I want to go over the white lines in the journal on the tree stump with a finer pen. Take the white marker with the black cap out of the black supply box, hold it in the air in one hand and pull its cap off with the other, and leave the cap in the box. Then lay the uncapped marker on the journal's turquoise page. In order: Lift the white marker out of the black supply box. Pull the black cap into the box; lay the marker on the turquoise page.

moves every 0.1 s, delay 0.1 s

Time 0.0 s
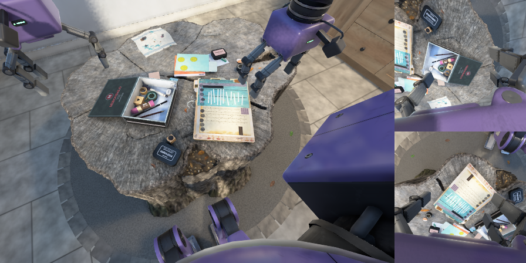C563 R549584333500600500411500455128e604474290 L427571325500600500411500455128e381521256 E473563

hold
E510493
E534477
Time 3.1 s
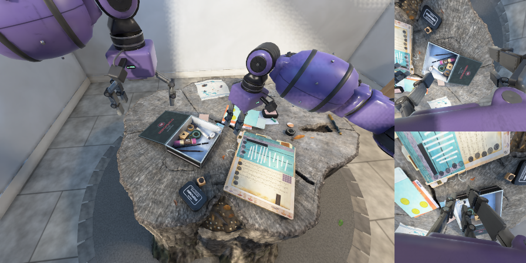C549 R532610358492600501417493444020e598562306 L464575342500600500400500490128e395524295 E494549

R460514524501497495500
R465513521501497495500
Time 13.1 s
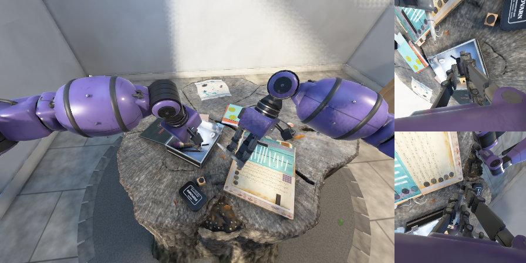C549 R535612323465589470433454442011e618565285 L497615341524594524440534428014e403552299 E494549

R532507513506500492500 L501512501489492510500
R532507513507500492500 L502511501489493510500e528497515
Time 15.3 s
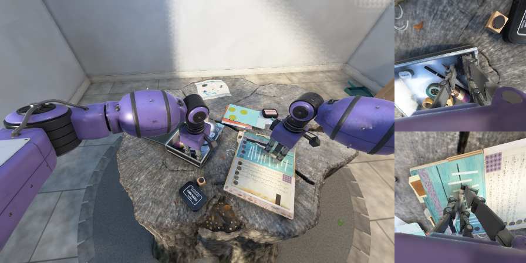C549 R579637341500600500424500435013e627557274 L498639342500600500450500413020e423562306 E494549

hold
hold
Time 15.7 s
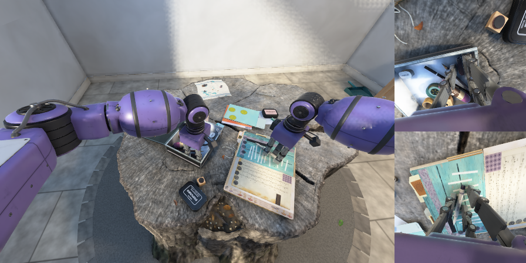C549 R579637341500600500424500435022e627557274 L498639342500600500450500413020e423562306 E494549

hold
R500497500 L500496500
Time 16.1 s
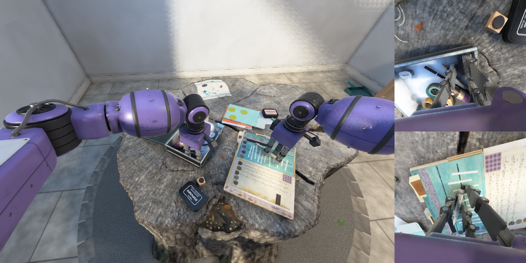C549 R579636341500600500424500435022e628556274 L498638341500600500450500414020e423561306 E494549

R500477499500500500540 L500474500e497483504
R499472497500500500540 L500468500e497482503
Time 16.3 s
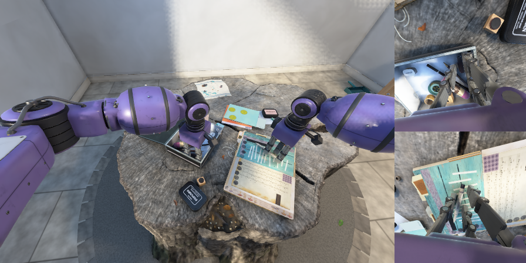C549 R579632341500600500424500435022e628553274 L498633342500600500450500414020e422557307 E494549

R497470493500500500540 L499467499500500500540
R494469485500500500540 L497467495500500500540
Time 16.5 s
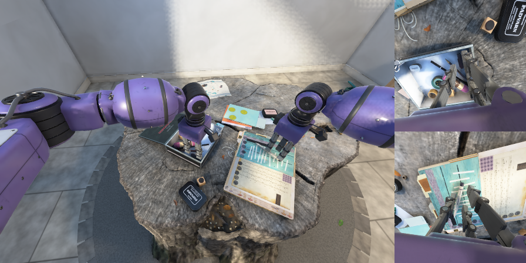C549 R579627340500600500424500435025e629551274 L498628342500600500450500413020e422555308 E494549

R492470478500500500531 L495470487499500500540
R492470475 L491472478500500500540
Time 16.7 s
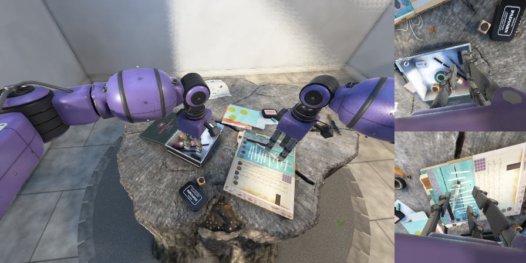C549 R578621337500600500424500435058e630546272 L498621341500600501450501414020e420552308 E494549

R492471475 L487475471500500501540
R492474479 L488479472499500501539e482487494
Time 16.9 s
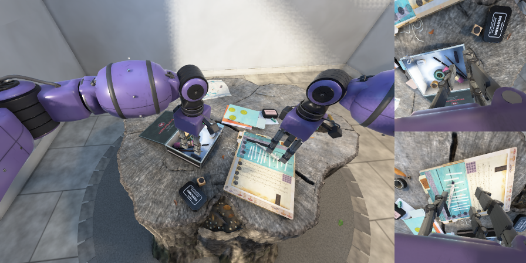C549 R576614332500600501424501435063e632539269 L496614336500600501450501414031e416549307 E494549

R494480483 L490484476499500500500e486488495
R496487488 L493489483
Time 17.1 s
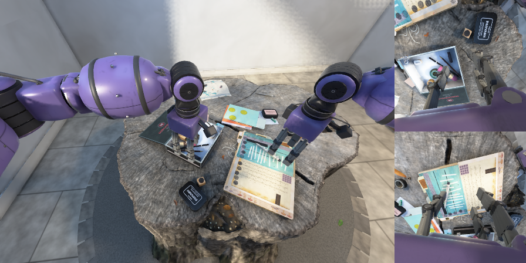C549 R574608327500600501424501435070e633532267 L493609330500600501450501414061e412546306 E494549

R497492493 L496493490
R499496498 L498497496
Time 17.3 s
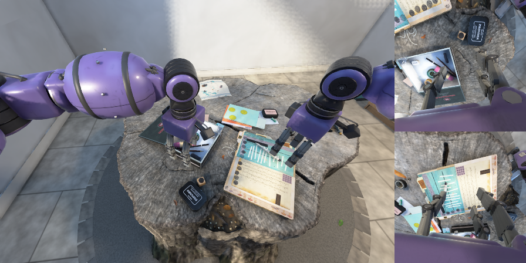C549 R574604324500600501424501435070e633527266 L491606326500600501450501414070e409544304 E494549

R500499500
hold
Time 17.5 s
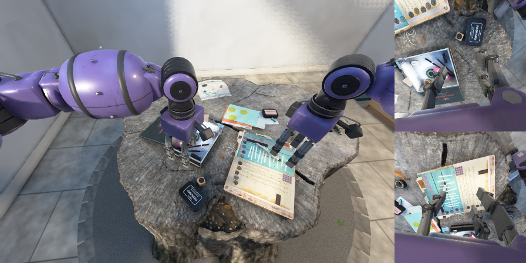C549 R573603323500600500424500435070e633526266 L491605324500600501450501414070e409544304 E494549

hold
hold
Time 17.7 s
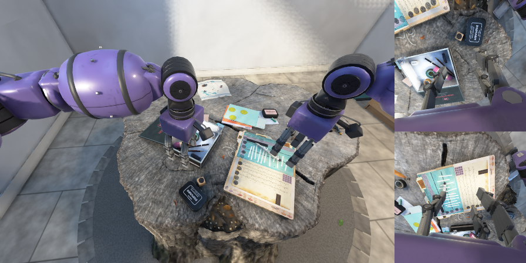C549 R573603323500600500424500435070e633526266 L491605324500600500450500414070e409544304 E494549

hold
hold
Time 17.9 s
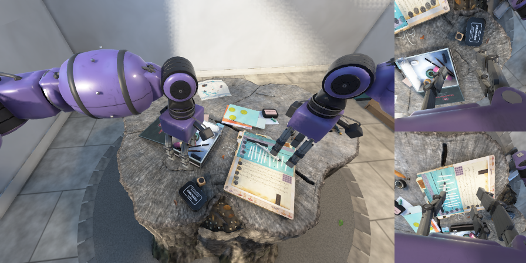C549 R573603323500600500424500435070e633526266 L491606324500600500450500414070e409544304 E494549

hold
hold
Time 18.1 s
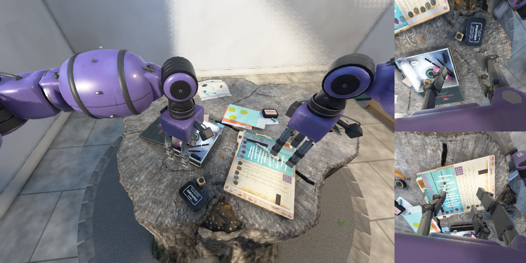C549 R573603323500600500424500435070e633526266 L491606324500600500450500414070e409544304 E494549

hold
hold
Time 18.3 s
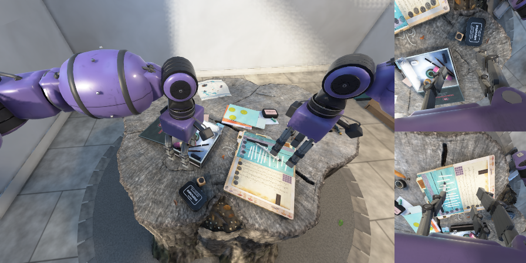C549 R573603323500600500424500435070e633526266 L491606324500600500450500414070e409544304 E494549

done
